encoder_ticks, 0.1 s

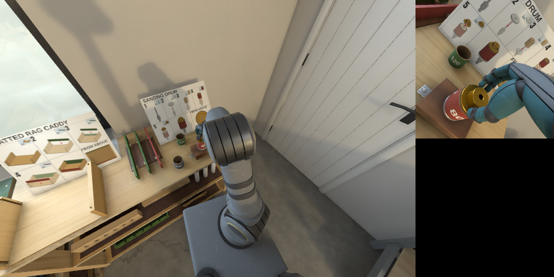R joints -33 19 -41 120 -113 -23 106, 500 9 140, -2 -1 -100, 97 23 -2, 40, tips 13 13 105, 20 65 105, 6 66 105. Torso joints 539. Base. Camera 12 134 727, 61 -20 -77, -32 -95 0
1671,2265,1582,3410,761,1784,3256,40,13,13,105,20,65,105,6,66,105,539,0,0,2048

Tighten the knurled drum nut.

1837,2337,1658,3290,762,1491,2918,40,13,13,105,20,65,105,6,66,105,539,0,0,2048
